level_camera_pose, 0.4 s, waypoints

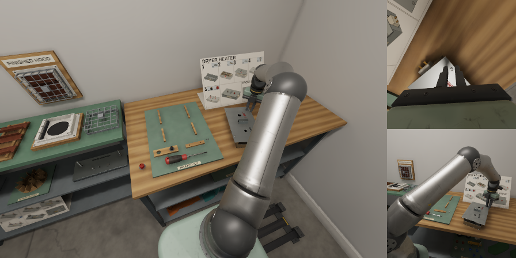R 328 575 679, 0 100 0, 86 0 -51, 16. Camera 641, 0 74 67, 100 0 0
R582644420500600500586500449016

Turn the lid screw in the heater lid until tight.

R582644420500600500595500532016
